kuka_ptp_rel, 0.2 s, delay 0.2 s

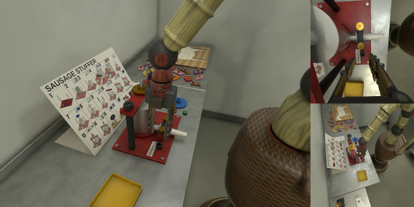R joints -28 4 33 109 0 33 -78, 433 210 106, 0 0 -100, -96 -27 0, 46. Torso joints 261. Camera 185 618 560, 45 -68 -58, -83 -56 2

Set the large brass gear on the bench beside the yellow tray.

PTP_REL {A1 0.81, A2 -1.75, A3 -2.95, A4 -1.35, A5 0.00, A6 6.07, A7 -0.82}
